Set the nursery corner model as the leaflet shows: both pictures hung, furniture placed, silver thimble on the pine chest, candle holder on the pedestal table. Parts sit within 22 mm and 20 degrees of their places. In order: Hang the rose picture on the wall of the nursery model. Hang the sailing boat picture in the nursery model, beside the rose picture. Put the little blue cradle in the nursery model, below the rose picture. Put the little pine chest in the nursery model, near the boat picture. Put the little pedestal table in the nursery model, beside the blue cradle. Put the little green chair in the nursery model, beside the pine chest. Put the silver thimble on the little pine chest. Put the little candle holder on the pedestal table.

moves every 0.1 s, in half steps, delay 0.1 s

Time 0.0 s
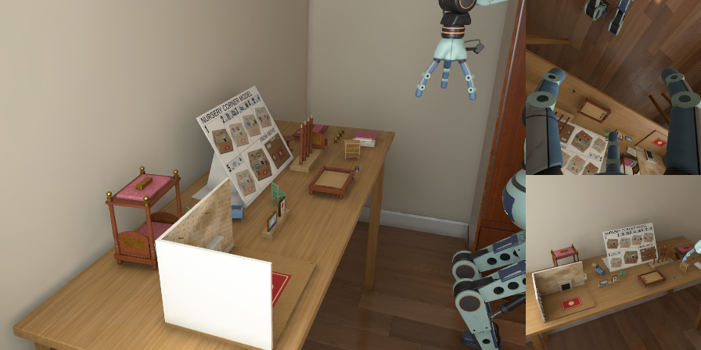C524 R633584592499600500471500404142t500418647i571541647m429541647e715517620

hold
B501501500
B502503500
B505506499
B508510499
B510514499
B512517498
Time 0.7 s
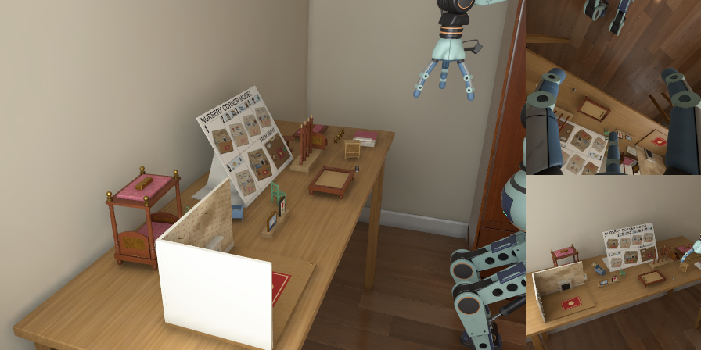C524 R629584590499600500470500404142t500418647i571541647m429541647e711517617

B515519497
B518522497
B519524498
B521527498
B522529497
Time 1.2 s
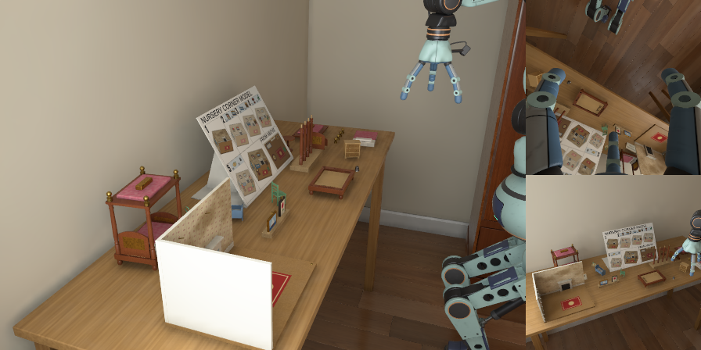C524 R617584582499600500470500405142t500418647i571541647m429541647e698517609

B524532496
B526534496
B528535496
B529536496
B529538496
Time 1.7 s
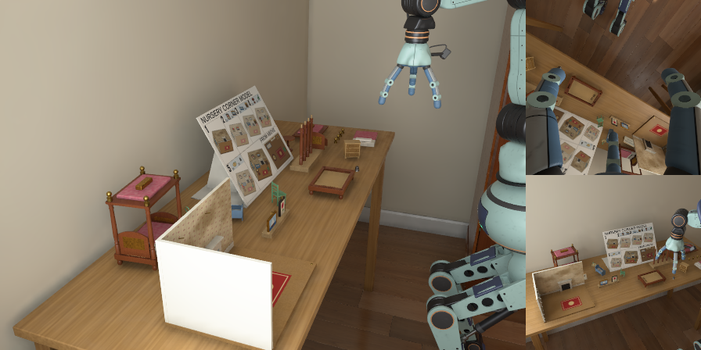C524 R600584572499600500468500405142t500418647i571541647m429541647e683517598

B529539496
B530539496
B531539496
B530539496
B530539496
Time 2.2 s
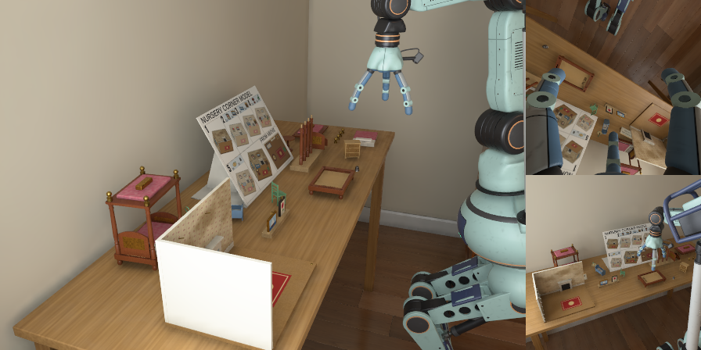C524 R578584559499600500467500406142t500418647i571541647m429541647e661517584

B530538496
B530538495
B529537496
B527535496
B525533496
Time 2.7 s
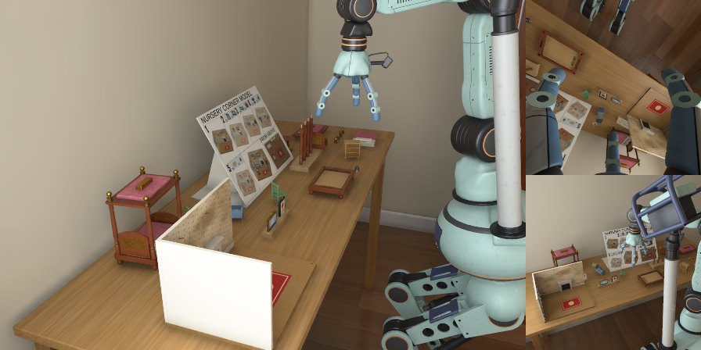C524 R553584545499600500465500406142t500418647i571541647m429541647e635517567

B524532496
B523530497
B522528497
B519525498
B517522498
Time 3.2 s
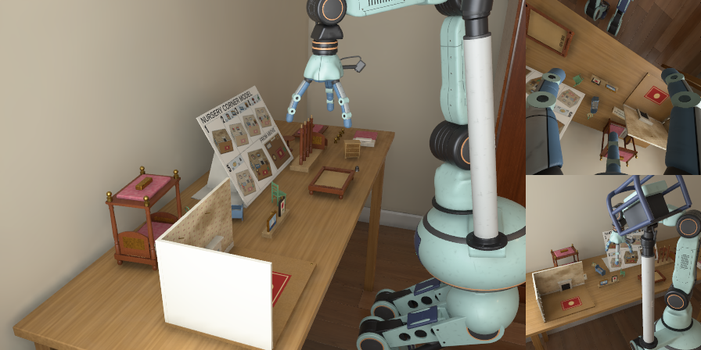C524 R537584535499600500464500407142t500418647i571541647m429541647e621517558

B515519498
B513516498
B510513498
B508510499
B505507499
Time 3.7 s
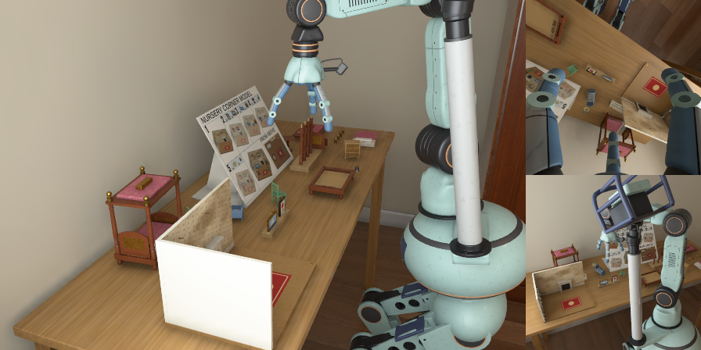C524 R525584529499600500463500407142t500418647i571541647m429541647e609517551

B503504500
hold
hold
hold
hold
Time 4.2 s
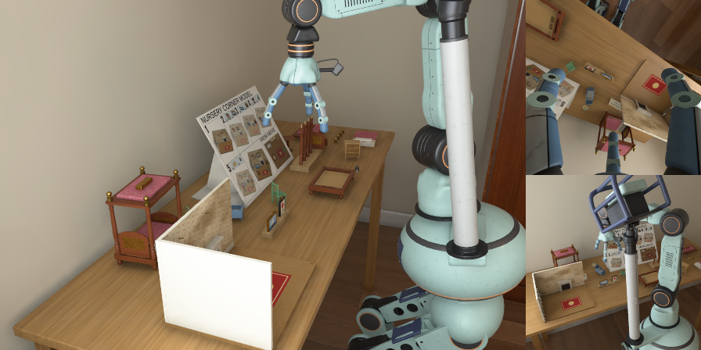C524 R524584529499600500463500407142t500418647i571541647m429541647e608517550

hold
R499502502t500512500i490494500m510494500
R499504502
R499510504t500511499i491495499m509495499
R498514506t500507499i491495499m509495499
R497520510t500506500i490495500m510495500
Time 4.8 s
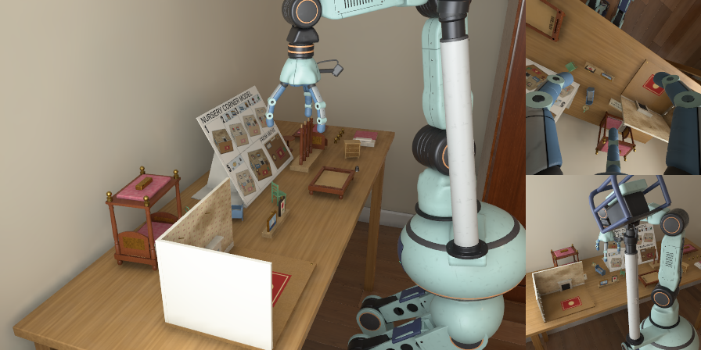C524 R524586529499600500463500407122t500431647i560534647m440534647e608517550

R497524512500502500500t500505500i490494500m510494500
R496528514498506501500t500506500i489494500m511494500
R496534515496510501500t500507500i490494500m510494500
R495538519496512501500t500508500i490494500m510494500
R494544521495514503500t500508500i490494500m510494500
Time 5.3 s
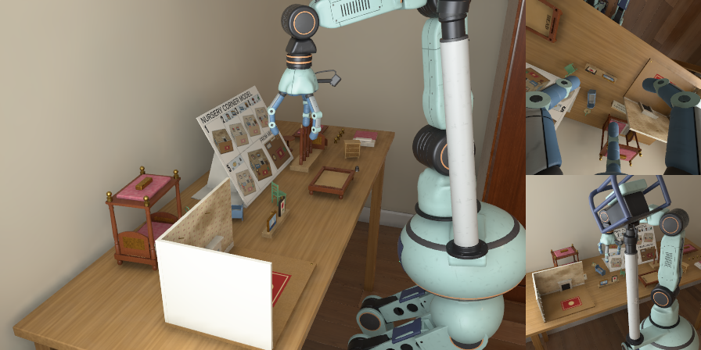C524 R523592532499600498460498408095t500440646i546527647m454527647e608517550

R494546523493516502500t500509500i491495500m509495500
R493546525493520502500t500509500i496497500m504497500
R491546527493520502500t500510500i496498500m504498500
R491546527491522502500t500501500i498499500m502499500
R491544527491522502500t500506499i488493497m512493497
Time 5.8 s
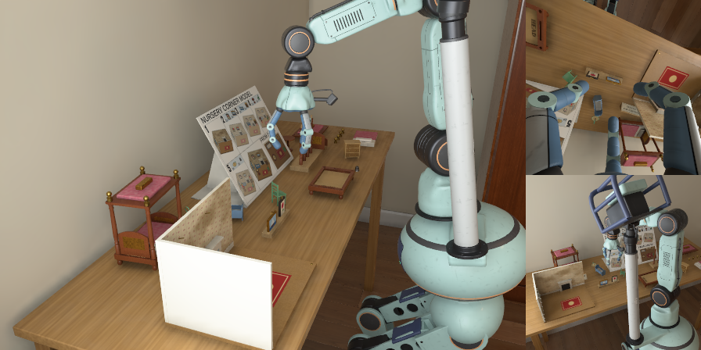C524 R521605539497600493446492416070t500454647i536520647m464520647e606518549

R489544526491522502500t500505500i499499500m501499500
R489546526491520502500t500505500
R487544526491520502500i501501500m499501500
R487546526492520500500t500502500i503502500m498502500
R487546526492518500500i502501500m498501500
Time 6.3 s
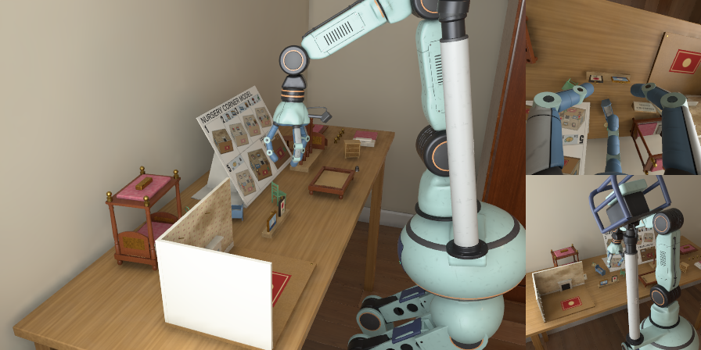C524 R518617545493599485430484430060t500460646i532518646m468518646e600518549

R488546524494514500500
R489546520494512500500
R489548518496510499500
R490546516
R490542514500502500500
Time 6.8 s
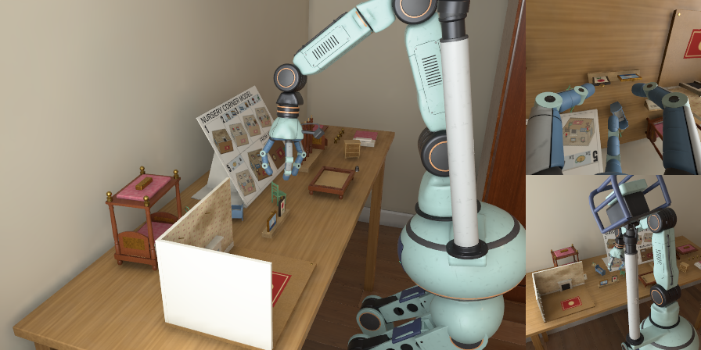C524 R515630551492597479422481441062t500461646i534519646m466519646e591521551

R493538513
R494532509
R494528507
R497522505
R497516503
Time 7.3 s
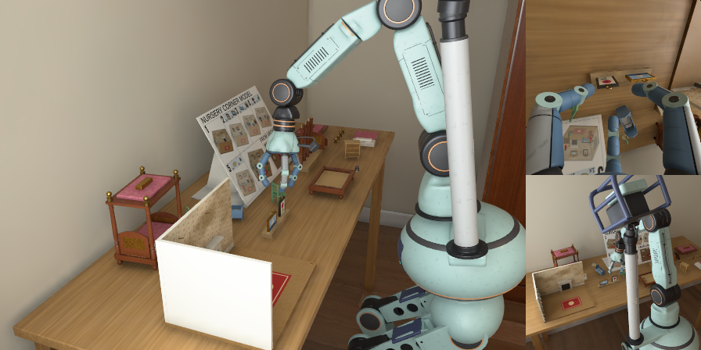C524 R512640554492597479421481441062t500461646i534519646m466519646e583524553

R498512501
R498506501
hold
R500502500
hold
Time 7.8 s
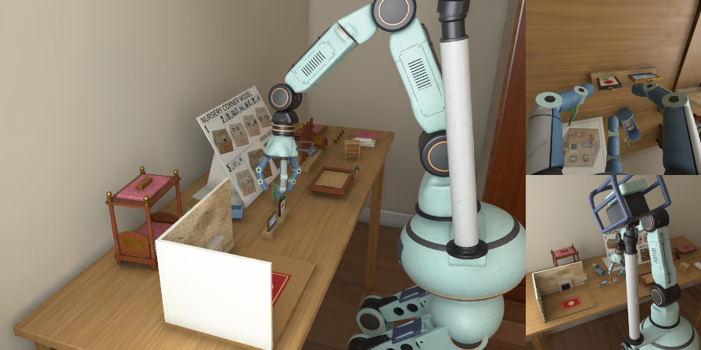C524 R512643555492597479421481441062t500461646i534519646m466519646e581525553

R500500500
hold
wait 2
R498504501
R495510503500498500500
R491522504
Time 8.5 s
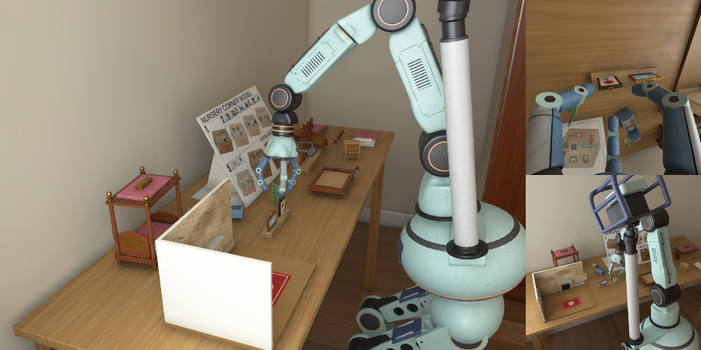C524 R511644555492597479422481441062t500461646i534519646m466519646e580525554

R491532504499496502500
R493536502
R496534499
R499526498
R499518498
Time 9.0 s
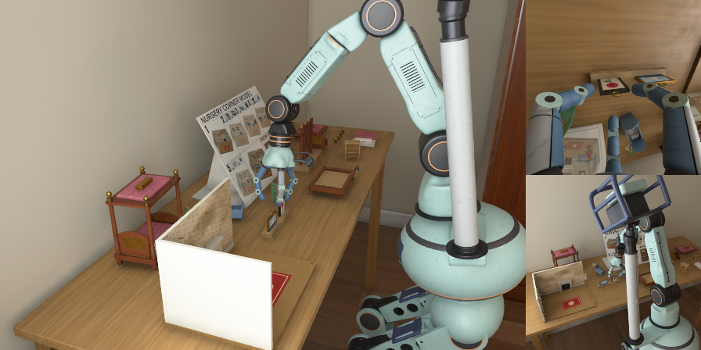C524 R510651555491597479423480440062t500461646i534519646m466519646e575528555

R501508498
hold
hold
Rt500505500i495497500m505497500
Rt500501500i499499500m501499500
Rt500504499i494497499m506497499
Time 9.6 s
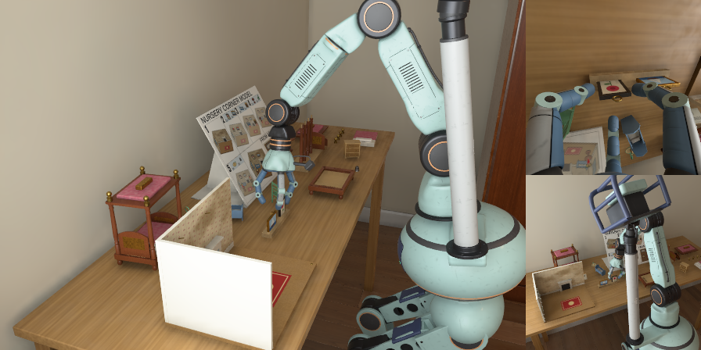C524 R510653555491597479423480440057t500463646i532518646m468518646e573529555

Rt500504500i496498500m504498500
hold
Rt500504501i497498501m503498501
Rt500498500i501500500m503498500
Rt500501500i500499500m501499500
